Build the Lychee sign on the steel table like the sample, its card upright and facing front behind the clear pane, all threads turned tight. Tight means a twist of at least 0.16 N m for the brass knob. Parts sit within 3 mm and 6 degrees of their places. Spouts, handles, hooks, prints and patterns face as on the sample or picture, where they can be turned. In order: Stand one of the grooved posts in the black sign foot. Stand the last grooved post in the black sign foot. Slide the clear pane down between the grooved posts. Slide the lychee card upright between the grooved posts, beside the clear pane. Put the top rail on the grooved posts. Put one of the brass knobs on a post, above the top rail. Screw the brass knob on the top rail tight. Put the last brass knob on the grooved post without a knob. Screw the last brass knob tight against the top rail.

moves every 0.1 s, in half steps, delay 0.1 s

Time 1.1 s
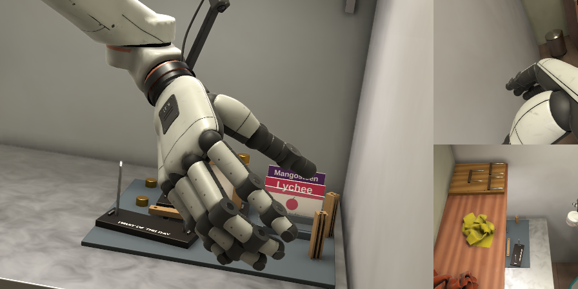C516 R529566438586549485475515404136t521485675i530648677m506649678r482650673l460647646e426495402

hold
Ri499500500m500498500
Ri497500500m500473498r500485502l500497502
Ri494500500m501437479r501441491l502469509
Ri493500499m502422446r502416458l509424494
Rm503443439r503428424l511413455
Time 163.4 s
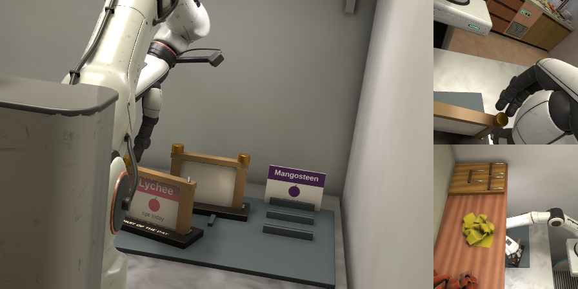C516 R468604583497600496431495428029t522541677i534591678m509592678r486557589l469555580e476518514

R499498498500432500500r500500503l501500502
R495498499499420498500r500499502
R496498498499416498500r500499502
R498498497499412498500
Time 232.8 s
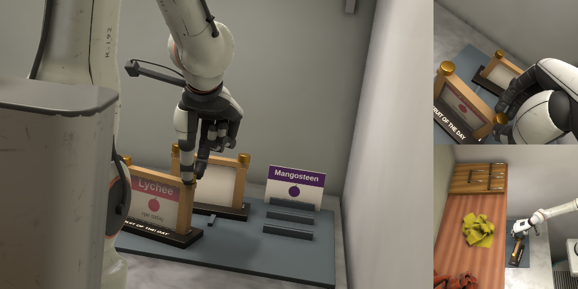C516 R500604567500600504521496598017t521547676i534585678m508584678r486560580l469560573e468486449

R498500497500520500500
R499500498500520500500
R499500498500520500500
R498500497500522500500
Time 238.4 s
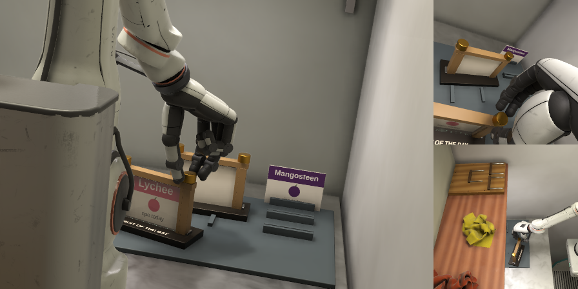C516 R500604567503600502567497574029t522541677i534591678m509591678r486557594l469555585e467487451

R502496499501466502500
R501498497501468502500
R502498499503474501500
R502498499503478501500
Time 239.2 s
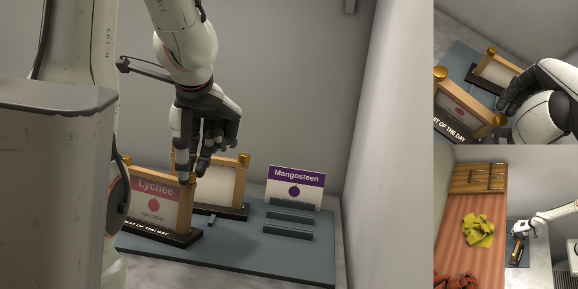C516 R500603567502600504531496595029t522541677i534591678m509591678r486557594l469555585e467486448

R501500497501480502500
R502498499500480500500
R500498500500480500500
R499500498500474500500
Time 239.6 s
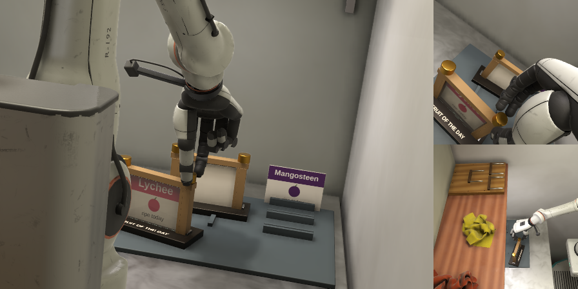C516 R500603567501600504516496599029t522541677i534591678m509591678r486557594l469555585e468486449

R501500497500466500500
R502498499501464502500
R503498501501462502500
R503500501501462502500
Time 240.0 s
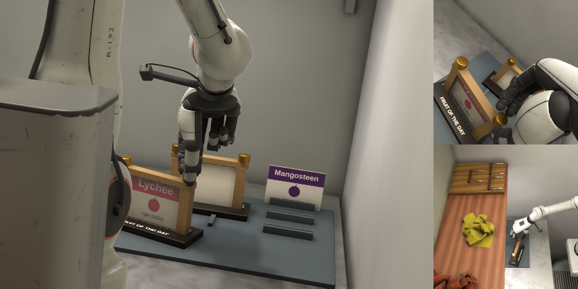C516 R500603567500600504493496600029t522541677i534591678m509591678r486557594l469555585e469487452

R502500499498454501500
R501500497498438501500
R502500499498422501500
R503502501498410501500
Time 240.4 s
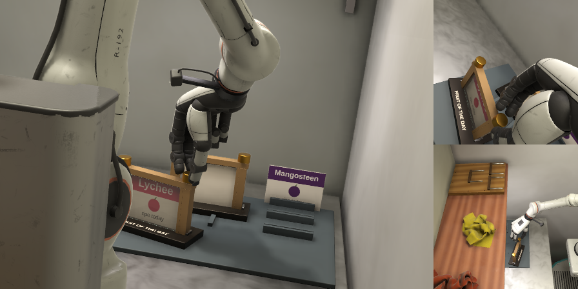C516 R500603567498600504457496590029t522541677i534591678m509591678r486557594l469555585e475488461

R503502501498402501500
R502504499498398501500
R502504499497402502500t500503500i500499500m500497500
R502504499496432500500t500506500i500496500m500495500
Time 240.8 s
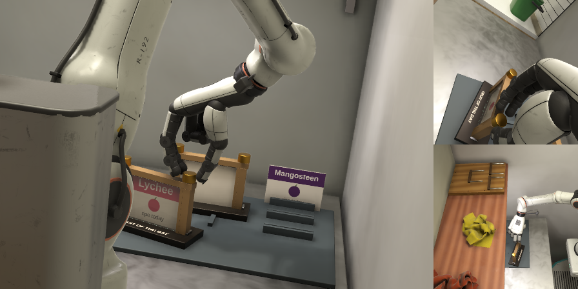C516 R500603568496600503408495539029t522541677i534591678m509591678r486557594l469555585e486495479

R502502499496468500500m500495500
Rt500505500i500496500m500494500
R499500498497502499500t500500499i500496500m500494500
R498500497497538499500i500495500m500500499
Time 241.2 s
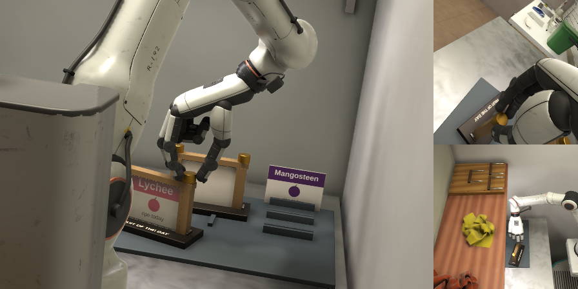C516 R500603568495600501400495506020t522545677i534588678m509586678r486557594l469555585e490500488

R500500496500578500500t500505499i500499500m499498499
R500498493502598499500t501512497i499499499m499497498r500500498l501500497
R499498494502604499500t502517496i499497498m499493498r500500496l501501496
R497500495502600499500t502517495i499494498m500492497r500500496
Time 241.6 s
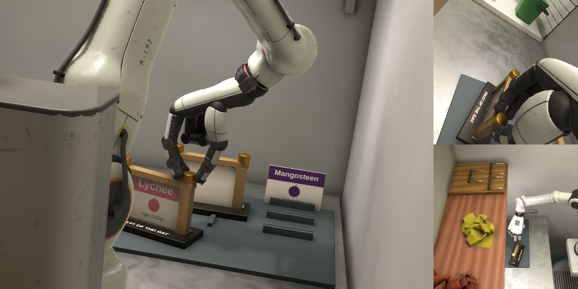C516 R500604568496600501415496552019t521546677i534586678m509585678r486557593l469555584e485494476

R497500495503596498500r500500496l501501496
R497498495503578498500r500500496l501501496
R498498497503558498500r500501496
R496500498503548498500r500501496l500501497
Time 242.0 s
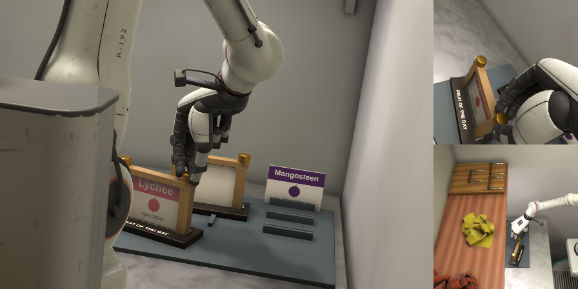C516 R500604567497600503467496594017t521547676i534586678m509585678r486557588l470557579e474488459

R498500497501544497500r500501496l500501497
R498500497501542497500
R497500499501534497500t502515496r500501496l500501497
R499500498501524497500
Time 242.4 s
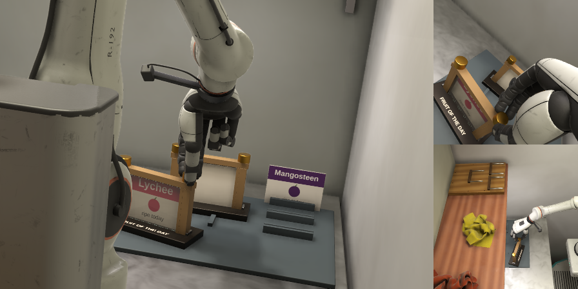C516 R500604567499600504501496600017t521547676i534586678m509585678r486558583l470558575e469487452

R499500498500520500500
R499500498500520500500r499502498l500501499
R499500498499520498500
R497500499499520498500
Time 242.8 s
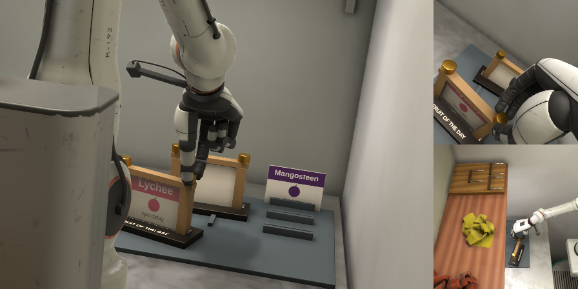C516 R500604567500600504519496598017t522547676i534586678m509585678r486559580l469559573e468486449

R499500498500520500500
R499500498500520500500
R497500499500520500500
R497500499500520500500
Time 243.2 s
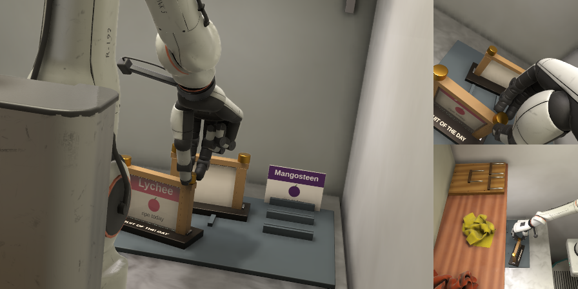C516 R500604567501600504534496594017t521547676i534586678m509585678r486560579l469560573e467486448

R499500498499524498500
R497500499499528498500
R498500501500528500500
R500500500500528500500i498493497
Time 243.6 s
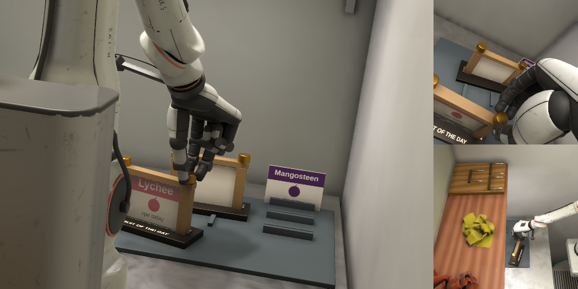C516 R500604567502600503551496586017t521548676i534586678m509585678r486560579l469560573e467486448

R500500500499528498500
R500500500499528498500
R500500500499534498500
R498500501500556500500
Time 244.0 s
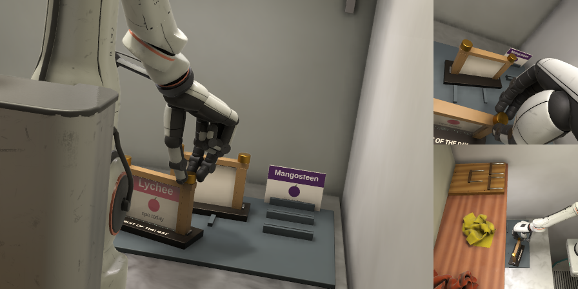C516 R500604567503600503568496573017t521547676i533586677m509585678r486560579l469560573e467487451

R498500501500578500500
R498498501499590498500
R501500502497596499500
R501500502498598501500
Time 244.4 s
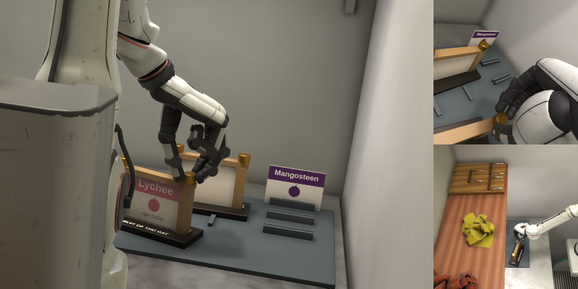C516 R500604567504600502596495528017t522547676i533586677m509585678r486560579l469560573e467488463

R501500502498600501500
R503500501496602500500
R503498501497600502500
R502500499498602501500
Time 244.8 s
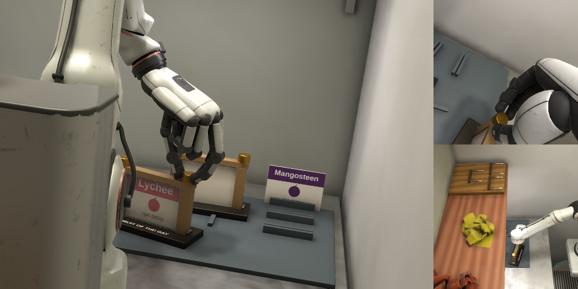C516 R500604568505600499589495454017t522547677i533586677m509584678r486560579l469560573e466496486

R503498498498602501500
R503498498499602503500
R503498498500602504500
R503498498500602504500
